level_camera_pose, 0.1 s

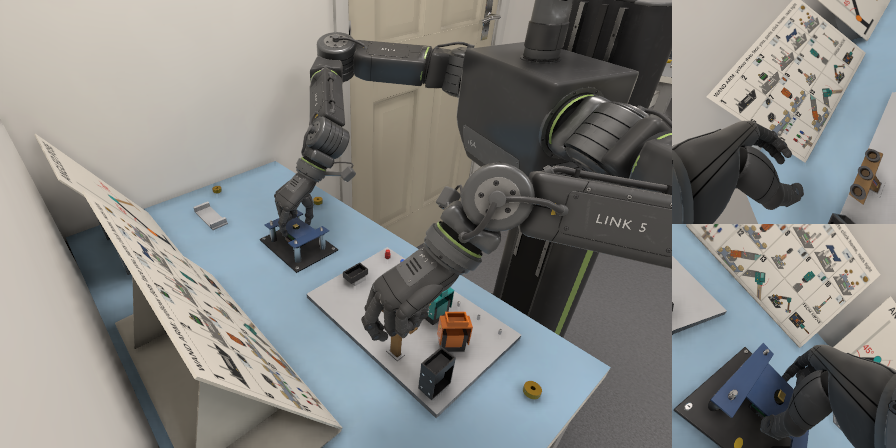R -108 513 725, -6 100 5, -77 -1 -63, 32, tips 12 7 105, 12 66 105, 5 37 57, -8 35 51, -18 33 46. L 62 404 351, 0 100 0, 96 0 28, 33, tips 13 -16 104, 20 -62 105, 6 -62 106, -8 -34 55, -18 -33 50. Base. Camera 557, -2 57 82, 100 4 0
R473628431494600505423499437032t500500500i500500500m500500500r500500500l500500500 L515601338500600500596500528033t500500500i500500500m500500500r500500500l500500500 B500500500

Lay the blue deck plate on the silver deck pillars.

R473629431494600505423498437017t500505500i501495500 Ll501500499
